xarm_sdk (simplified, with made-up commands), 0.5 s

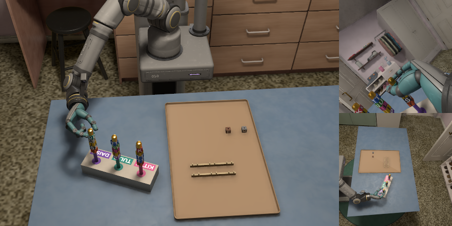R 603 -247 1012, 71 71 -4, 71 -71 0, 11, tips 12 23 104, 13 56 105, 5 36 62. Base. Camera 1371 -81 1852, -70 5 -71, 8 100 0
arm.set_servo_cartesian([602.9, -246.6, 1011.8, -174.5, -87.8, 39.6])
arm.set_gripper_position(115)
arm.move_thumb(12.3, 22.9, 104.4)
arm.move_index(12.5, 56.3, 105.0)
arm.move_middle(5.4, 36.4, 62.3)
base.move(0.0, 0.0, 0.0)

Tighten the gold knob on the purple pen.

arm.set_servo_cartesian([602.7, -246.3, 1013.0, -175.8, -87.8, 41.0])
arm.set_gripper_position(33)
arm.move_thumb(12.4, 29.0, 104.4)
arm.move_index(12.5, 52.3, 105.0)
arm.move_middle(5.4, 36.3, 62.2)
